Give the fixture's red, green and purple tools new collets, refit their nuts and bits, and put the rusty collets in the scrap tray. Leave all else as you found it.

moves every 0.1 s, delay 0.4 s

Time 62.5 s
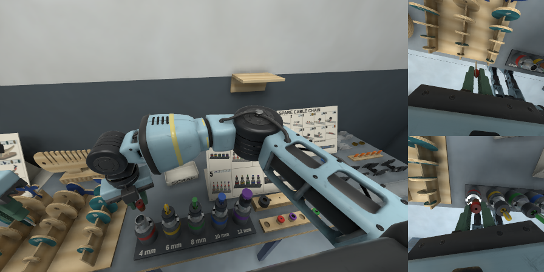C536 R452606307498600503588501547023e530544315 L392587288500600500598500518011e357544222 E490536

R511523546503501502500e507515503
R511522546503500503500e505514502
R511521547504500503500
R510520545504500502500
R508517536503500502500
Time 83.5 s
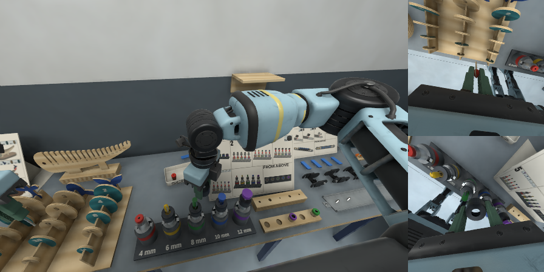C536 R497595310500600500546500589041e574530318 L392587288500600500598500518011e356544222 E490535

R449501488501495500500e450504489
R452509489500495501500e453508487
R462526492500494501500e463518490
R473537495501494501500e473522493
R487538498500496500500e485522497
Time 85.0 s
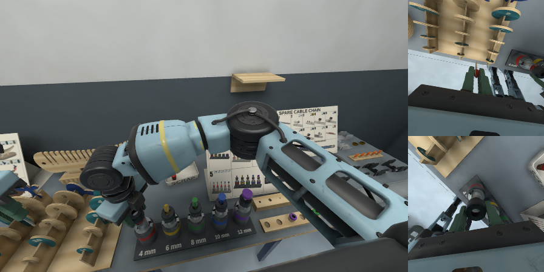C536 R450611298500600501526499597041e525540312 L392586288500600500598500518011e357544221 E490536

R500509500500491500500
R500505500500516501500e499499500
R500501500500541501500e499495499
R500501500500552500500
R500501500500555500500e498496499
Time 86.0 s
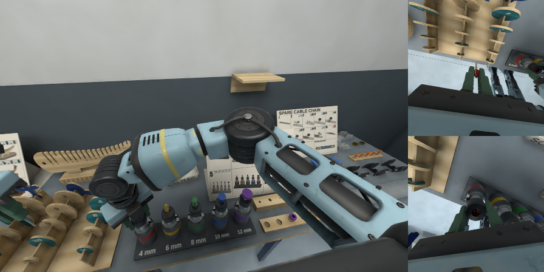C536 R450618298500600500573500569041e525544312 L392587288500600500598500518011e356544222 E490536

R500500500500554501500
R500500500500554500500e498493498
R500500500500555500500
R500500500500555501500e499493498
R500500500500554501500
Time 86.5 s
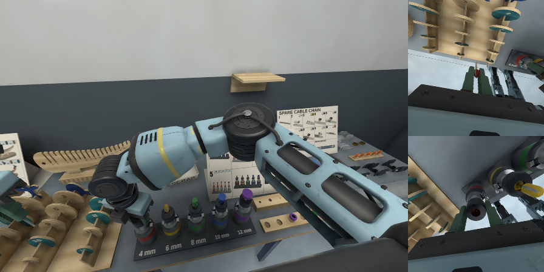C536 R450618298500600500596500472041e524541311 L392586288500600500598500518011e356544221 E490536

R500500500500554501500e498492497
R500500500500554500500
R500500500500555500500e497491497
R500500500500555501500
R500500500501554501500e497490496
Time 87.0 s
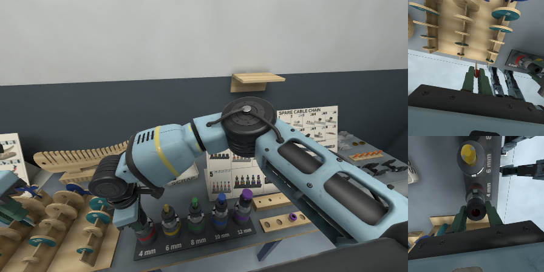C536 R450618298500600500524500403041e523538310 L392586288500600500598500518011e356544221 E490536

R500500500500554501500
R500500500500554500500e499498499
R500500500500552500500
R500500500500551501500
R499500499500552501500e500500499
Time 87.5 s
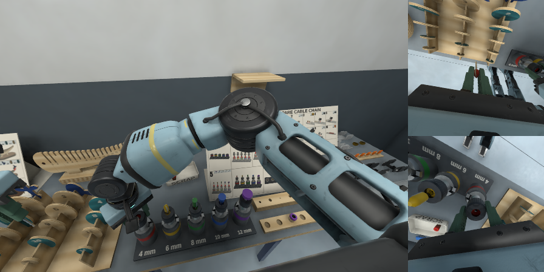C536 R450618298500600500428500430041e522533308 L392586288500600500598500518011e356544221 E490536

R499500499500553500500
R499500500500554501500
R500500500500554501500e501503502
R499500500500552501500
R499500500500536501500
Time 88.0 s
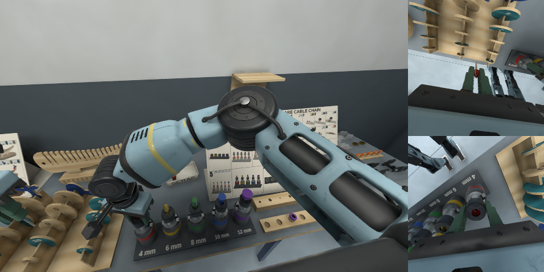C536 R450618298500600500403500523041e521532308 L392586288500600500598500518011e356544222 E490536

R499500500500515500500
hold
hold
R499500500501499501514
R499500500501499501513
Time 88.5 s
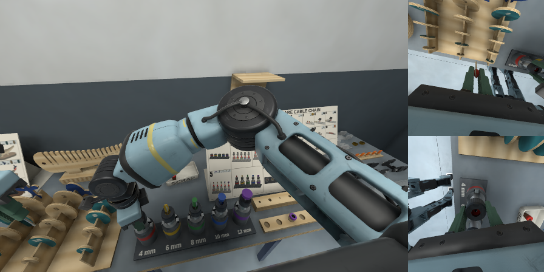C536 R450618298500600500452500588041e521532308 L392586288500600500598500518011e356544222 E490536

R500500500
hold
R500500500500493500500
R500500500500472499500
R501500500500454499500
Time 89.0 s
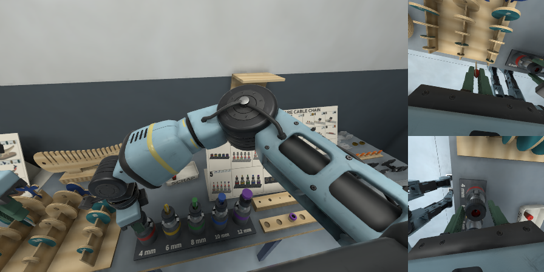C536 R450618298500600501453499588054e521532308 L392587288500600500598500518011e357544222 E490536

R501501501500447500500e504508504
R500500501500446500500
R500500499500445499500
R500501500500445499500e501508503
R500501500500446500500
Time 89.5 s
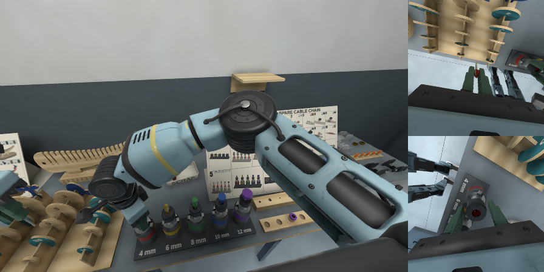C536 R450618298500600500417500555054e522534309 L392587288500600500598500518011e357544222 E490536

R500500500500446500500
R500499500500446499500e501505501
R500500500501446499500
R500500500501445500500e501504501
R501501500500445500500
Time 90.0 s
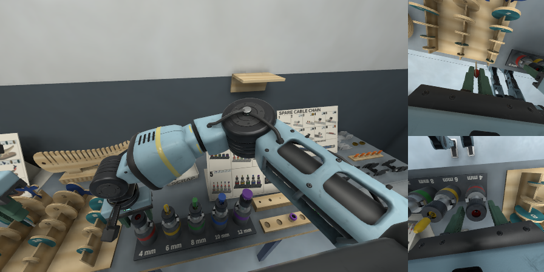C536 R450618298499600500410500456054e524539310 L392587288500600500598500518011e357544221 E490536

R501500501500446499500
R500501500500446499500e500504501
R499500500500446500500
R500500499500446500500
R500500500500446499500e500503500
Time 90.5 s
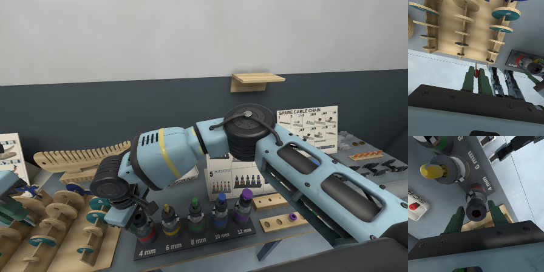C536 R450618298500600501494500400054e524542312 L392586288500600500598500518011e356544222 E490535

R500500500500445499500
R500500500500445500500e501502500
R500501500500446500500
R500500501501446500500
R500500500500446500500e501502501
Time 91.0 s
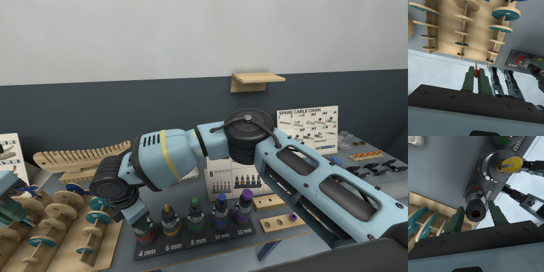C536 R450618298500600500583500444054e525544312 L392586288500600500598500518011e356544221 E490536

R501500500500445499500
R500500500500445499500
R500500500500446500500e501502500
R500500500500446500500
R500500500500446500500
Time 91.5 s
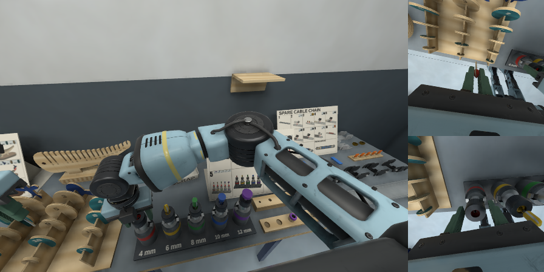C536 R450618298500600500590500544054e525546312 L392587288500600500598500518011e356544221 E490536

R500501500500453500500e500501501
R500500501500473500500
R500500500
hold
R501500500500500500460
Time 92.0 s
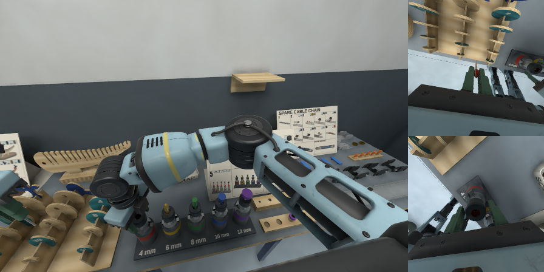C536 R450618298500600500509500600054e525549313 L392587288500600500598500518011e356544222 E490535

R500500500500500500460
R500500500500500500460
R500500501500501500490
R500500501500507500490
R500500500500528500490
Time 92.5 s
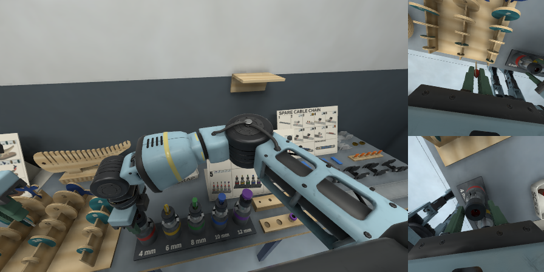C536 R450618298500600500494500600046e526548313 L392586288500600500598500518011e356544221 E490536

R500500500500547500500e499497499
R500500501500553500500
R500500501500554500500
R500500501500555500500e499497500
R500500502501554501500
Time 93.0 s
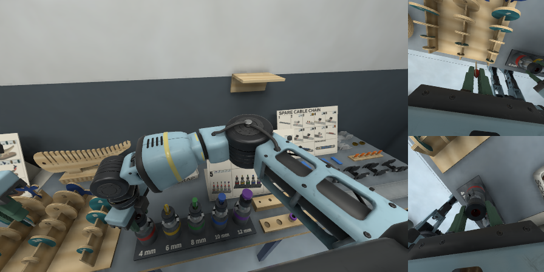C536 R450618298500600500523500597041e526548313 L392586288500600500598500518011e356544222 E490536

R500500502501554500500
R500500502500555500500e499496499
R500500502501555500500
R501500502501555500500
R501500502501555501500e500495500
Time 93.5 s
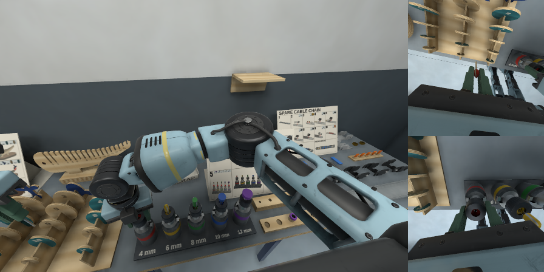C536 R450618298500600500595500530041e525547312 L392586288500600500598500518011e357544222 E490536

R501500502500554501500
R501500502500554500500e499494499
R501500501501555500500
R501500501501555500500
R501500501500554500500e498494498
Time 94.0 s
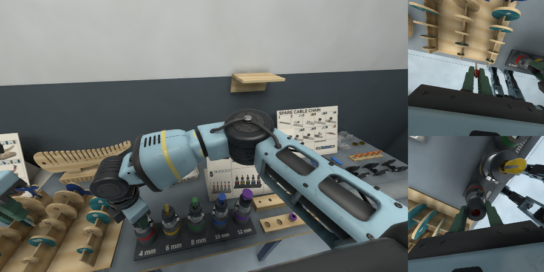C536 R450618298499600500574500432041e525545312 L392586288500600500598500518011e357544222 E490536

R501500501500554500500
R501500501500554499500
R501500500500554499500e497493498
R501500500501555500500
R501500500501555500500
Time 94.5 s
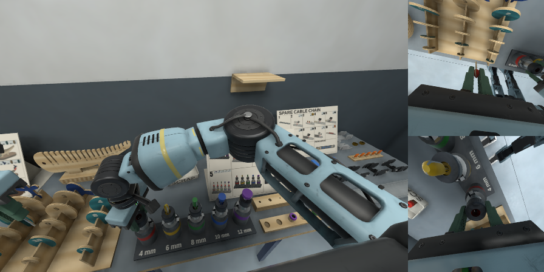C536 R450618298499600500479500402041e525543312 L392586288500600500598500518011e357544222 E490536

R500500500500554500500e497491497
R500499500500554500500
R500499500500555500500
R500499500501555500500e497491496
R500499500501554500500
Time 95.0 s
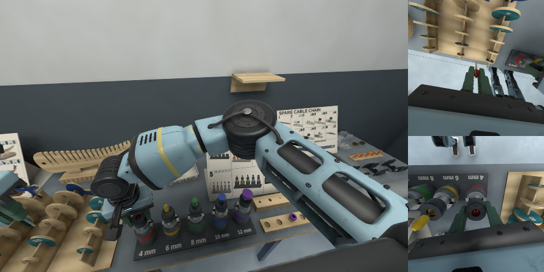C536 R450619298499600500405499470041e524540311 L392586288500600500598500518011e356544221 E490536

R499499500500554501500e496489496
R499499500500548501500
R500499500501527500500
R499499500501508500500
hold
